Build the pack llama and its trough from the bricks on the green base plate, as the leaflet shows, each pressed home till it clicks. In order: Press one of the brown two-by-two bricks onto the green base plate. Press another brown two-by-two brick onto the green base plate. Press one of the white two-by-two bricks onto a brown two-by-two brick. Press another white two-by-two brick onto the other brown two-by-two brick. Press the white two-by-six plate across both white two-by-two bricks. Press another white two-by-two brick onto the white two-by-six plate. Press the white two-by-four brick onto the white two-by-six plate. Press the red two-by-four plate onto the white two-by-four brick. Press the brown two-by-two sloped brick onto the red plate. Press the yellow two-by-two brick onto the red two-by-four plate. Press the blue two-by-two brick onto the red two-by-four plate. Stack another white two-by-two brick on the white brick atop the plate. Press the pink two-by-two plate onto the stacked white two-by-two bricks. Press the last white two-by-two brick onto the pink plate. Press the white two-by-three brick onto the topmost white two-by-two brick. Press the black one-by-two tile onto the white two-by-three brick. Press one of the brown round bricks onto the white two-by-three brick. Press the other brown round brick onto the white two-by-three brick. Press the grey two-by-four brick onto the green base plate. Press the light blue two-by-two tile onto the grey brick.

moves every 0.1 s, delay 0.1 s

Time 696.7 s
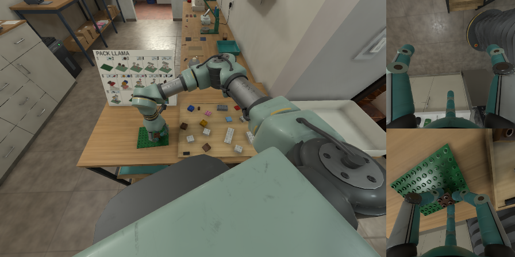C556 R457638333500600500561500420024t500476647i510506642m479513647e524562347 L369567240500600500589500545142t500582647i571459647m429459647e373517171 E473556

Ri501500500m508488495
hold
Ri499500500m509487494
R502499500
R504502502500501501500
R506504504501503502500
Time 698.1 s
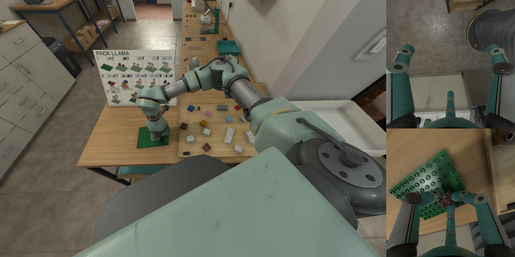C556 R458641334498600501558502419023t500476647i509506641m479513646e526564348 L369567240500600500589500545142t500582647i571459647m429459647e373517171 E473556

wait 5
R501500498500501500500
hold
hold
R501501499
R502504499
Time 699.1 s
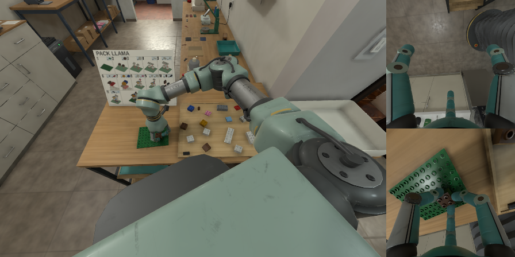C556 R458641334498600501558502418023t500476647i509506641m480513646e526564348 L369567240500600500589500545142t500582647i571459647m429459647e373517171 E473556

R502507500
R502509500
R502511500t500511496
R502511500t500512495i498499499m510486494
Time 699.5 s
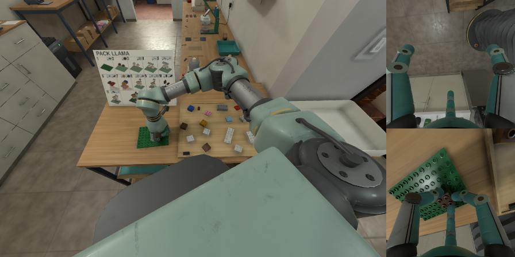C556 R458642334497600501558502418023t500476646i509506641m480513646e526565348 L369567241500600500589500545142t500582647i571459647m429459647e373517171 E473556

R502507500t500513495m511485494
R502503499i496498498m512484493
R502499499t500514494i495497497
R502498499m513483492
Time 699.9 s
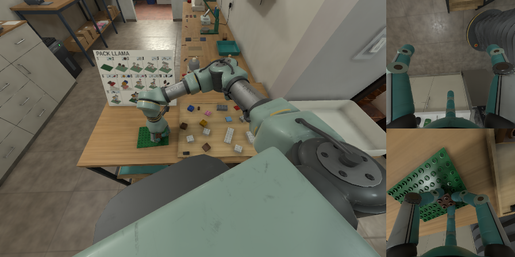C556 R458642335497600501558502418022t500477646i508505641m480513645e526565348 L369567241500600500589500545142t500582647i571459647m429459647e373517171 E473556

hold
R502498499
hold
hold
Rt500507497i498499499m507492497
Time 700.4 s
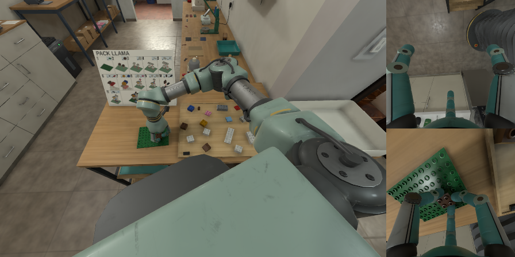C556 R458642334498600501558502418023t500476646i508505641m479513646e526565348 L369567240500600500589500545142t500582647i571459647m429459647e373517171 E473556

R501498500t500501500i501500500m501500500
R501497500t500499500i502501500m499501500
R501494500t500497500i503502500m498501500
R501485500t500496499i503502500m497501499
R504474501t500492500i512507503m493503500
R519467507500499500500t500494500i514508504m493503500
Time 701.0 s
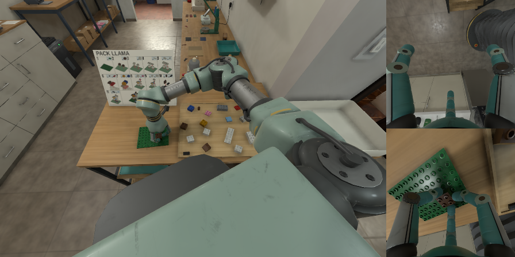C556 R458641334498600501558502418028t500473646i511507641m477515646e526564348 L369567240500600500589500545142t500582647i571459647m429459647e373517170 E473556

R538466515500498499500i514507504m496501500
R559473524i509505503m499500501
R571481529499498498500i506503502
R565493526499498498500
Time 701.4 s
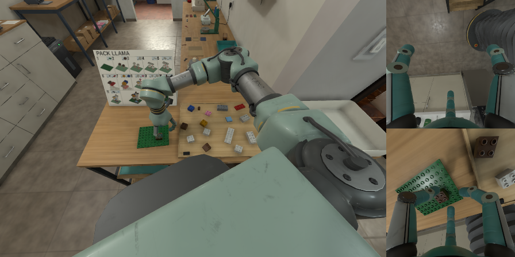C556 R469631339499600501559501419048t500467646i526515646m472517646e540556351 L369567241500600500589500545142t500582647i571459647m429459647e374517171 E473556

R550501520
R530504511
hold
hold
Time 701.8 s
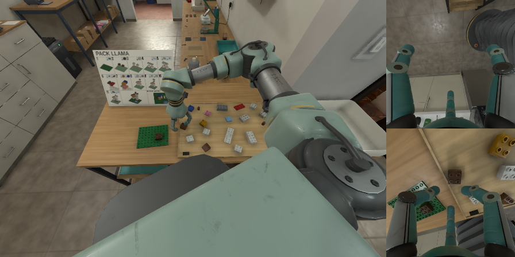C556 R482631345500600500560500420049t500467646i528516646m472517647e550554351 L369567240500600500589500545142t500582647i571459647m429459647e373517170 E473556

R503500500
hold
hold
hold
